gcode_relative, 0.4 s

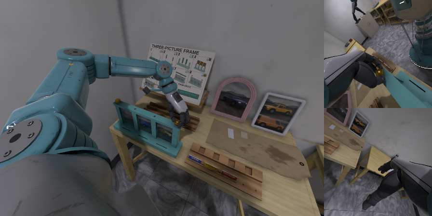R 396 -334 283, 0 0 -100, 100 0 0, 96, tips 15 -12 123, 21 106 124, 4 106 125. L 426 339 194, 0 0 -100, -11 99 0, 19, tips 17 -33 122, 25 -67 125, 4 -67 123. Base. Head 51 39. Camera 120 66 604, 49 60 -63, 77 -64 0

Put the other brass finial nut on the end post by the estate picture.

T2 G91 G1 X2.4 Y-1.7 Z-0.1 A-0.4 B0.1 C-36.5 S4.4
